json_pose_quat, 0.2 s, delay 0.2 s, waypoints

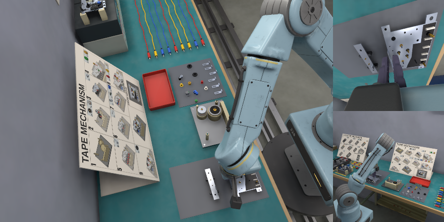R 484 86 36, 0 0 -100, -100 -1 0, 9. Camera 622 276 791, 0 -52 -85, -97 19 -12
{"arm": {"position": [0.484, 0.086, 0.036], "rotation": [0.001, -0.712, 0.702, 0.001], "gripper": 0.009}}

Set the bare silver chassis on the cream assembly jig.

{"arm": {"position": [0.482, 0.086, 0.031]}}
